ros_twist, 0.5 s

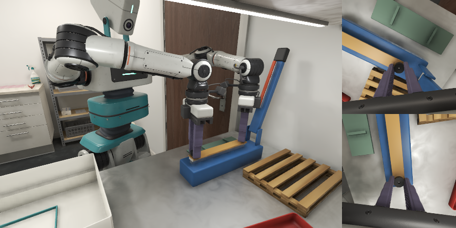R 516 -71 105, 0 0 -100, 78 -62 0, 26. L 608 134 105, 0 0 -100, -20 98 0, 26. Base. Camera 759 -511 398, -58 75 -31, 79 61 -1

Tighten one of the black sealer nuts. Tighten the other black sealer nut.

right_twist: {linear: {x: -0.001, y: 0.000, z: 0.000}, angular: {x: 0.00, y: 0.00, z: 1.10}}
right_gripper: {position: 0.036}
left_twist: {linear: {x: 0.000, y: 0.002, z: -0.001}, angular: {x: 0.00, y: 0.00, z: 1.10}}
left_gripper: {position: 0.041}
cmd_vel: {linear: {x: 0.000, y: 0.000}, angular: {z: 0.000}}
